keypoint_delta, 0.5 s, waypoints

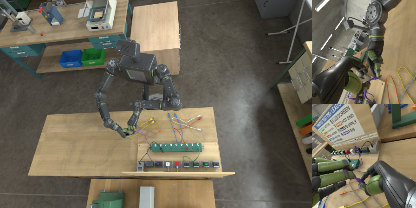R -403 1358 414, 85 48 24, 14 25 -96, 0, tips 16 37 124, 16 57 125, 7 45 63, -11 43 56, -22 42 51. L -379 1305 428, 5 88 -47, 67 32 67, 24, tips 15 -28 124, 24 -67 125, 6 -66 125, -10 -40 66, -21 -39 59. Base. Camera 1492, -13 89 44, 99 15 0

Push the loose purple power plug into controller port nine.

R501501500500500500500500500t502513496i502487495m500499500r500500500l501499500 L499511497500501499500501499t500500500i500500500m500500501r500500500l500500500 B500500500
